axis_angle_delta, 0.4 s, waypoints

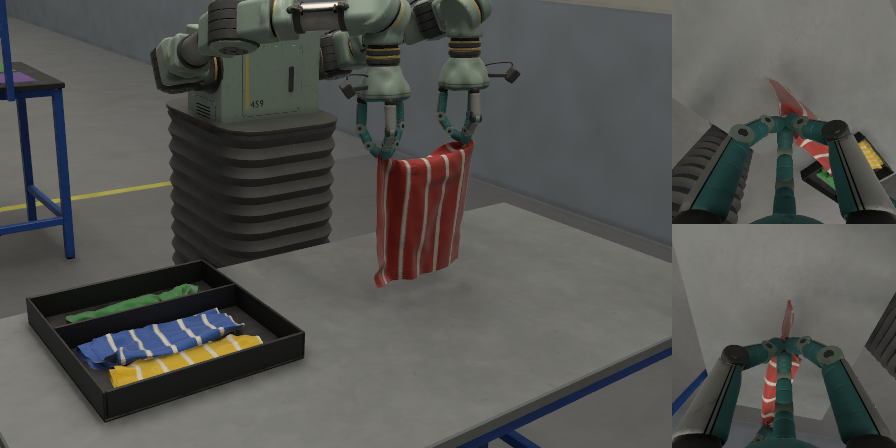R 638 -107 303, 10 0 -99, -92 38 -9, 3, tips 0 -9 146, 8 5 146, -9 5 146. L 639 90 307, 10 0 -100, 96 -25 10, 0, tips 0 10 146, 3 -4 146, -6 -2 142. Base. Camera 1668 -1005 655, -74 58 -34, 60 80 4

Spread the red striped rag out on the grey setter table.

right position: -0.3 0.0 0.0; rotation: -0.05 -0.17 0.98 0.9; gripper: 3.0; thumb: 0.0 2.5 -1.7; index: -3.1 -1.8 -2.7; middle: 3.2 -1.8 -2.7
left position: -0.3 0.0 0.1; rotation: 0.03 0.13 0.99 0.5; gripper: 2.4; thumb: 0.0 -2.4 -1.5; index: -2.8 1.8 -2.7; middle: 2.2 1.1 -1.7
base: 0.0 0.0 0.0
